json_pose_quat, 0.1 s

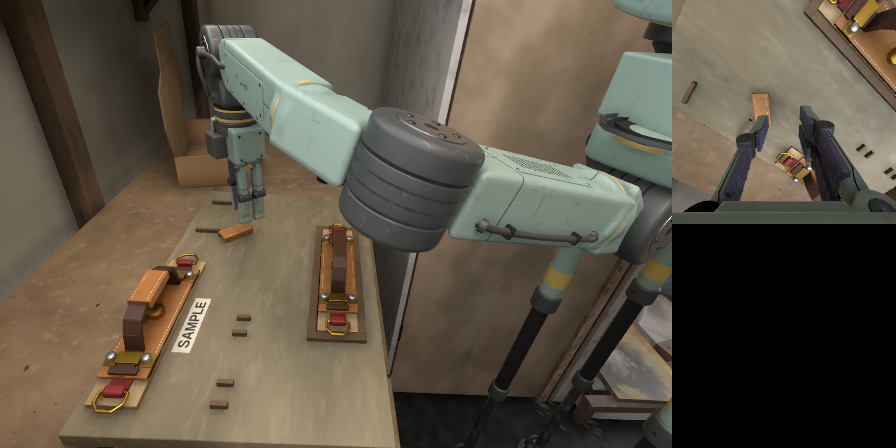R 716 -244 106, -1 1 -100, -47 88 1, 39. Base. Camera 684 340 436, -19 -82 -53, -98 19 6
{"arm": {"position": [0.716, -0.244, 0.106], "rotation": [0.004, 0.242, -0.970, -0.005], "gripper": 0.039}, "base": [0.000, 0.000, 0.000]}

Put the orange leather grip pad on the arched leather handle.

{"arm": {"position": [0.734, -0.271, 0.098], "rotation": [0.003, 0.259, -0.966, 0.001]}}
